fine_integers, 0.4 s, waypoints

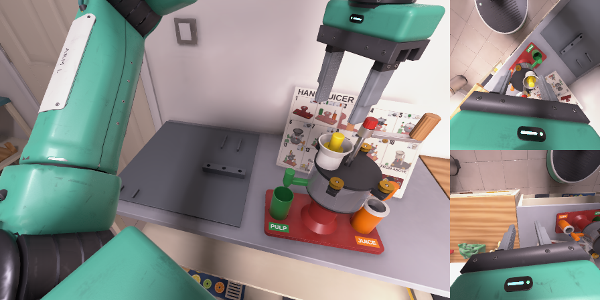R 545 -391 361, 0 0 -100, -50 87 0, 43. L 443 74 425, 0 0 -100, 57 82 0, 60. Base. Head 36 40. Camera 123 49 566, 62 45 -64, 59 -81 0
54522,-39088,36112,8065,-30349,-35,4251,44327,7402,42501,-9303,-29998,0,5966,0,0,0,6303,6978

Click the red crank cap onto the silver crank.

done
